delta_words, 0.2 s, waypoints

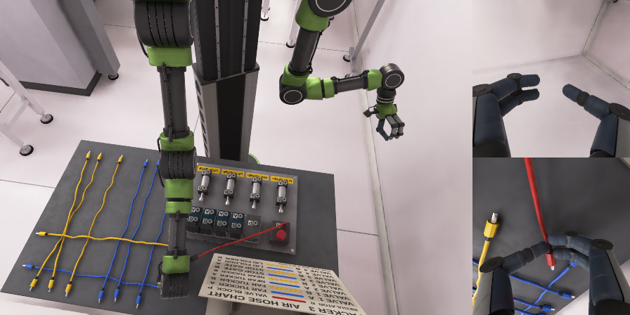R -185 1057 139, 0 100 -1, 46 -1 -89, 1, tips 0 -12 128, 12 4 130, -12 9 129. L 609 829 577, 18 47 -86, 3 88 48, 31, tips 0 24 129, 12 -24 130, -12 -24 130. Base. Camera 1073, 2 86 51, 100 -2 0

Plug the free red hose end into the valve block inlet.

R up 30 tipnear 1 ccw 11 close 1t500503499i500497499m500499500 L right 0 tipaway 0 open 1t500500500i500500500m500500500 B500500500
